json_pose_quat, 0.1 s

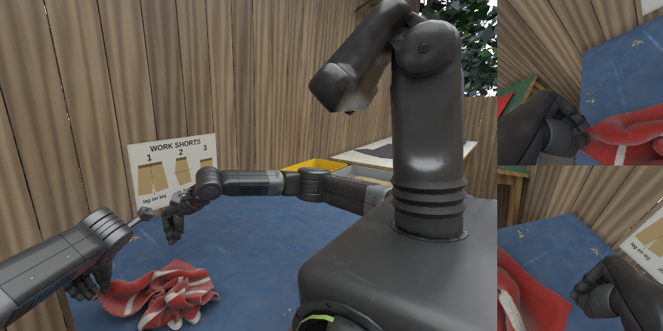R 630 36 92, 3 14 -99, 95 31 7, 0, tips 12 48 122, 21 48 125, 3 50 125, -13 49 121, -27 52 109. L 573 239 91, 11 -9 -99, -94 -35 -8, 1, tips 15 -36 125, 22 -53 126, 3 -50 127, -13 -47 121, -27 -49 109. Base. Camera -1 308 491, 71 -66 -26, -68 -73 -3
{"right": {"position": [0.630, 0.036, 0.092], "rotation": [0.029, -0.584, -0.809, -0.065], "gripper": 0.000, "thumb": [0.012, 0.048, 0.122], "index": [0.021, 0.048, 0.125], "middle": [0.003, 0.050, 0.125], "ring": [-0.013, 0.049, 0.121], "little": [-0.027, 0.052, 0.109]}, "left": {"position": [0.573, 0.239, 0.091], "rotation": [0.002, 0.817, -0.572, 0.072], "gripper": 0.001, "thumb": [0.015, -0.036, 0.125], "index": [0.022, -0.053, 0.126], "middle": [0.003, -0.050, 0.127], "ring": [-0.013, -0.047, 0.121], "little": [-0.027, -0.049, 0.109]}, "base": [0.000, 0.000, 0.000]}

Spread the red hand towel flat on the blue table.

{"right": {"position": [0.630, 0.037, 0.101], "rotation": [0.026, -0.584, -0.809, -0.068], "thumb": [0.014, 0.050, 0.120], "index": [0.022, 0.047, 0.124], "middle": [0.003, 0.049, 0.125], "ring": [-0.013, 0.051, 0.121], "little": [-0.027, 0.053, 0.109]}, "left": {"position": [0.573, 0.239, 0.098], "rotation": [-0.002, 0.816, -0.574, 0.071], "gripper": 0.000, "thumb": [0.017, -0.058, 0.117], "index": [0.020, -0.042, 0.122], "middle": [0.004, -0.041, 0.123], "little": [-0.027, -0.050, 0.109]}}
